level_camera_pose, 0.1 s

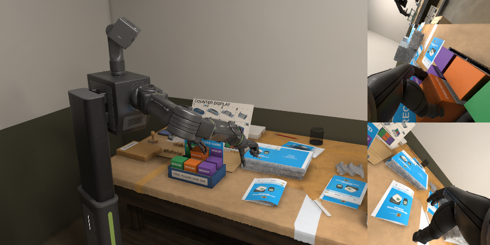R 259 632 1324, 24 97 0, 71 -17 69, 67, tips 13 -1 104, 20 79 105, 5 79 105, -8 34 55, -18 32 50. L 48 732 1651, 24 94 24, -85 8 52, 67, tips 13 -3 105, 20 -83 106, 6 -81 105, -9 -36 47, -18 -35 43. Base. Camera 1672, -1 33 95, 100 3 0
R565658581524597500571483569067t500500500i500500500m500500500r500500500l500500500 L512683663524594524415508552067t500500500i500500500m500500500r500500500l500500500 B500500500

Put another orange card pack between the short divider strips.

Rr500500499 L512684664521597514415511552052t500463493i500513501m499519498
